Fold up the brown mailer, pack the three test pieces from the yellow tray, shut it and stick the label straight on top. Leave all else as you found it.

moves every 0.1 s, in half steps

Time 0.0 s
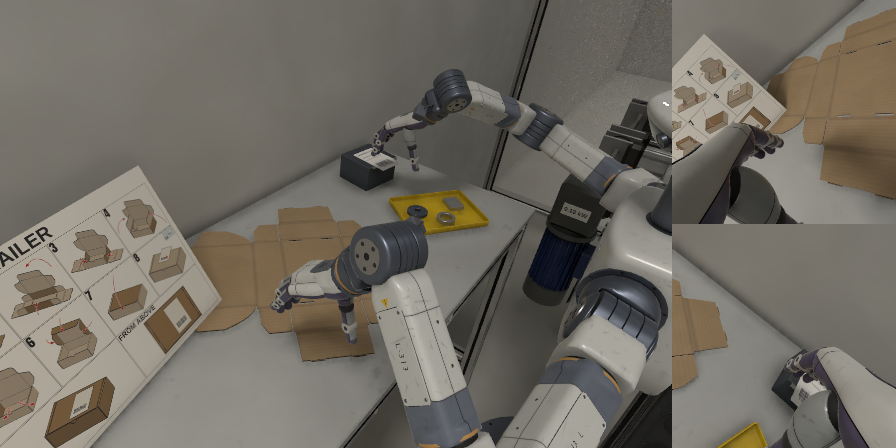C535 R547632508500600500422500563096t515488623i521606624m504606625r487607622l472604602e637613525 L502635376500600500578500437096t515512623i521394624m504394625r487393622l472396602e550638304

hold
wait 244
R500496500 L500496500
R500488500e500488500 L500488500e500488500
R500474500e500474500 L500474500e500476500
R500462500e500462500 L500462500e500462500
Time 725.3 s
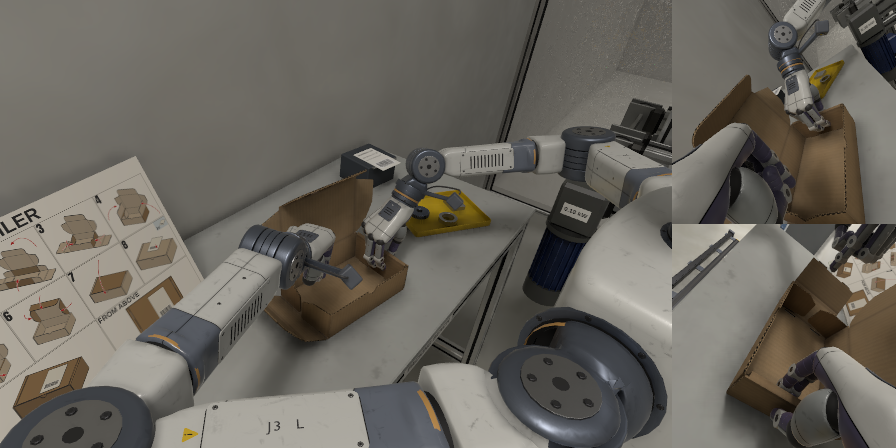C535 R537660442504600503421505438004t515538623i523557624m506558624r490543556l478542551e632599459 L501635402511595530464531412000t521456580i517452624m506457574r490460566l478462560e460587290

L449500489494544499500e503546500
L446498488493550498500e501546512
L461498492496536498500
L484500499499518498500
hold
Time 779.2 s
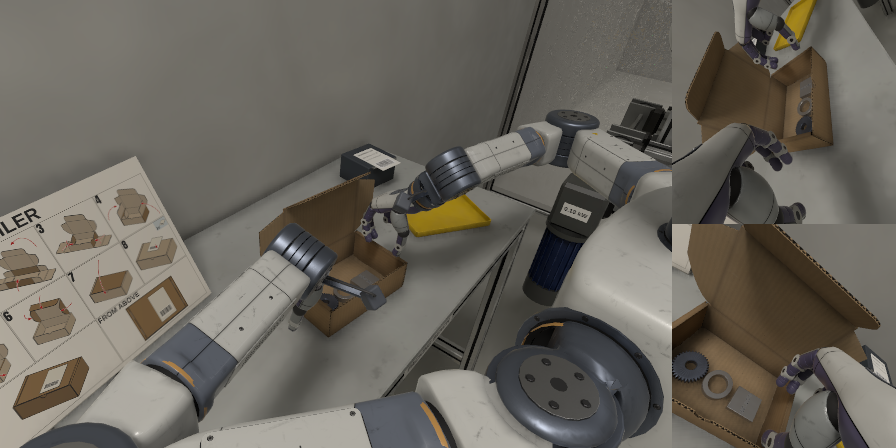C535 R534637432499600500432499573050t514514624i524578625m506579625r490540560l478540554e622590460 L495639384477597508470500405044t515483624i524424625m507424625r490460566l478460559e461587284

R527412502508492527500t501500500l500500503e565468506 L525528546508532521500
R516426511511488542500r500500502l500500502 L524526545510532523500
R510434517516484551500r500500502 L523524543510528520500
R507440520518484557500r500500502 L516516528507520512500
R504444522519484558500l501500501
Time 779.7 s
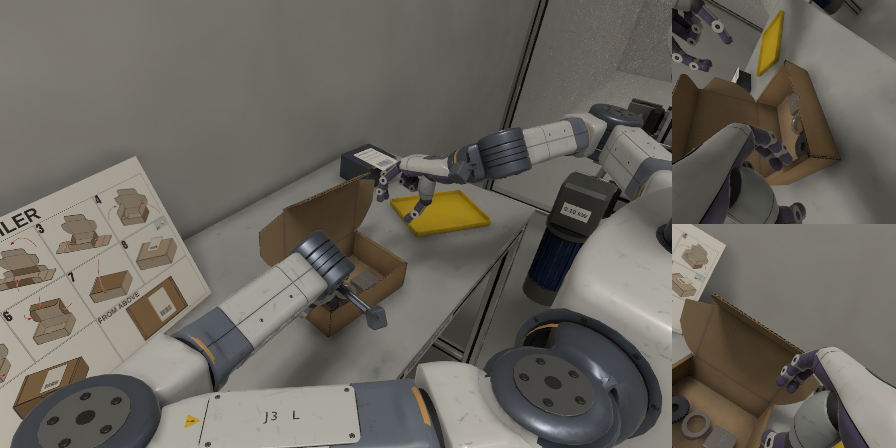C535 R537617435464593509431467564050t515514624i524579625m506579625r490540565l478539558e642588459 L500645395465591522448500415044t515483624i524424625m507424625r490460566l478460559e460591296

R501446522517484560500
R497450520519484558500 L499500498
R486470521518484557500
R472492523517484555500e533556480
R464506525515484554500
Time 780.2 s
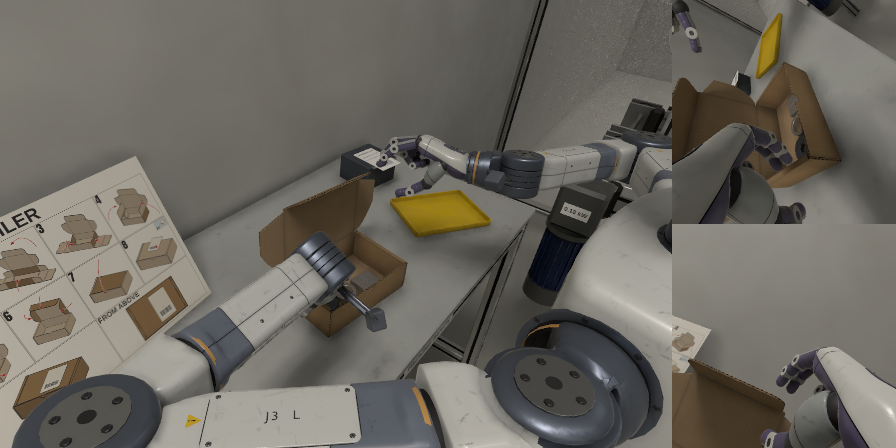C535 R533606440424563514449428547050t515514624i524579625m506579625r490540566l479539559e660599454 L500645395465591522447500415044t515483624i524424625m507424625r490460566l478460559e460591296

R463508521515484549500
R476510511510490533500
L500500500
R497502500501500504500
hold
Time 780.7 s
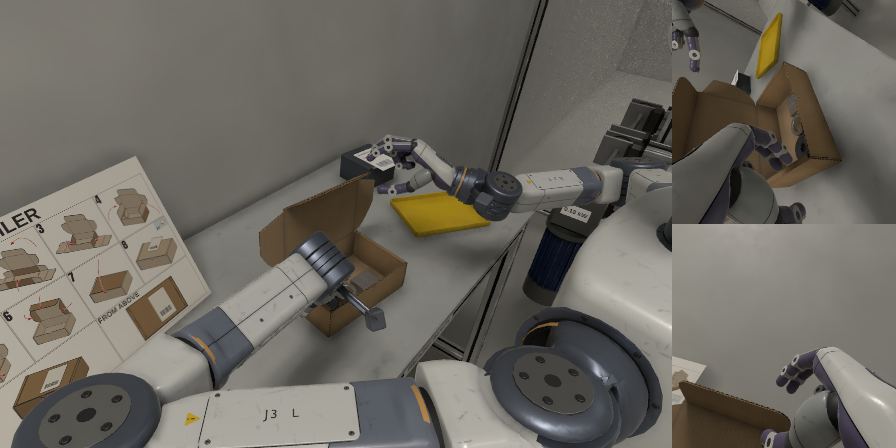C535 R528606443410543512465415538050t515514624i524579625m506579625r490540566l479539559e659609451 L500645395465591522447500415044t515483624i524424625m507424625r490460566l478460559e460590296

R498502501
hold
hold
hold
L500500503
hold
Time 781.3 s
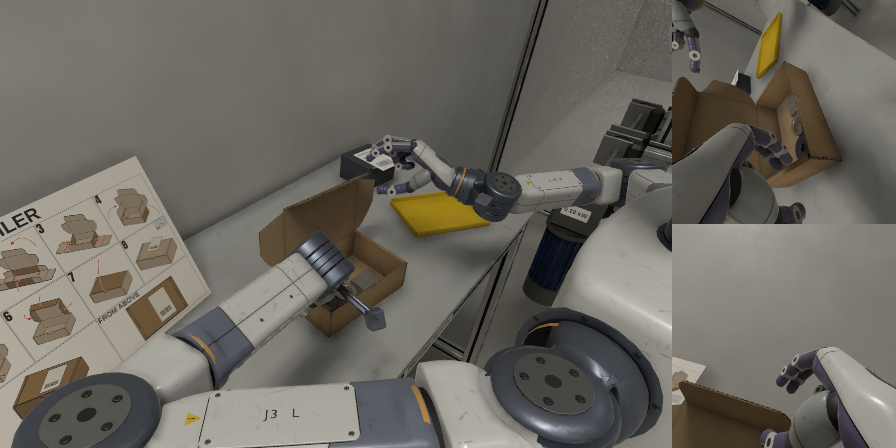C535 R528607443410542512465415538050t515514624i524579625m506579625r490540566l479539559e659610451 L500645396465591522447500415044t515483624i524424625m507424625r490460566l478460559e460590296

hold
hold
R487504500t500505500i500495500m500495500 L500508500
R477510500 L500514500
R468512501499500498500t500505500i500495500m500495500 L500520500
R468512501t500504500i500495500m500495500 L500520500
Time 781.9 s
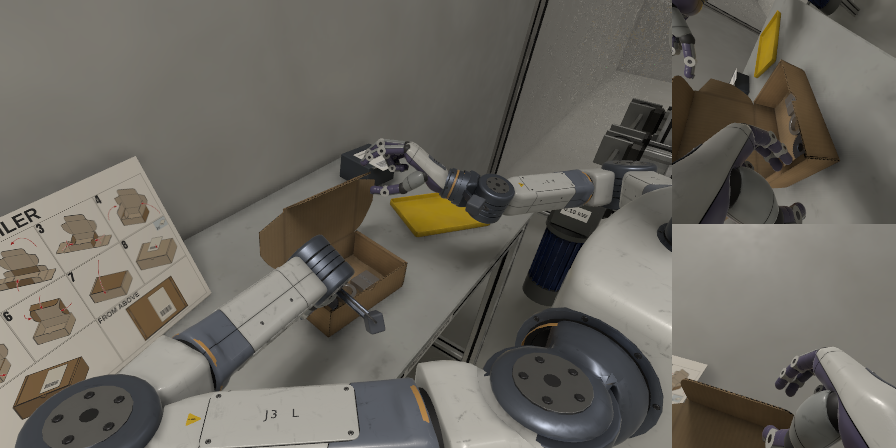C535 R524608443410543512464415538040t515519624i524574625m506574625r490540566l479539559e655612452 L500647396465591522447500415044t515483624i524424625m507424625r490460566l478460559e460592296

R470512503499500498500t500504500i500495500m500495500 L500518500
R473512500t500504500i500495500m500495500 L502518499
R481508502t500504500i500495500m500495500 L499516498i500499501
Rt500504500i500495500m500495500 Li501498501
Rt500504500i500495500m500495500
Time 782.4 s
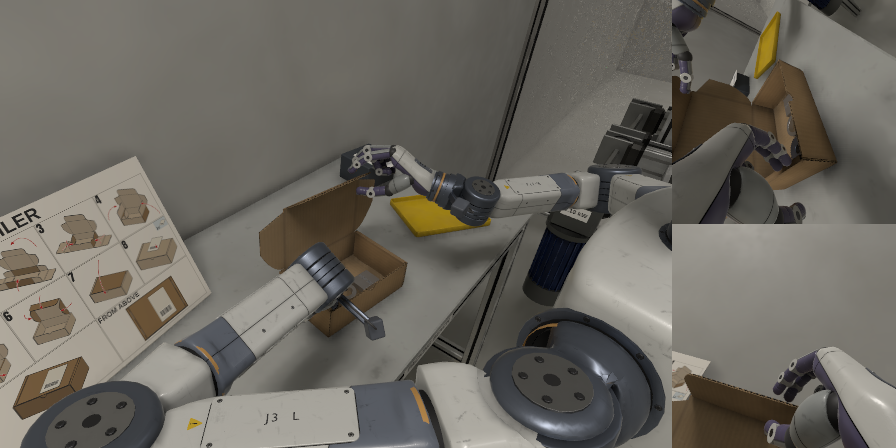C535 R519610443411543512464415539027t516524624i524566625m506566625r490540566l479539559e650614453 L500649396465591524447502415043t515483624i522425625m507424625r490460566l478460559e460593296

Rt499505500i500495500m500495500 Li502497501
Rt499505500i500495500m500495500
Rt500505500i500494500m500495500 Li503497501
Rt500505500i500494500m500495500
Rt500505500i500494500m500495500
